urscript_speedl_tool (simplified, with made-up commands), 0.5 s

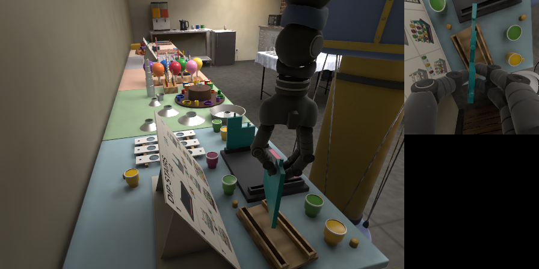R 167 319 424, 0 100 -1, 99 0 -12, 5, tips 0 -14 176, 15 13 178, -15 13 178. Base. Camera 543, -1 47 88, 100 3 0

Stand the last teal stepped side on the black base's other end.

speedl(in_tool([0.088, 0.000, -0.010, 0.00, -0.01, 0.69]), a=5)
rq_move(255)
set_thumb([0.000, 0.000, 0.000])
set_index([0.000, 0.000, 0.000])
set_middle([0.000, 0.000, 0.000])
set_base([0.000, 0.000, 0.000])
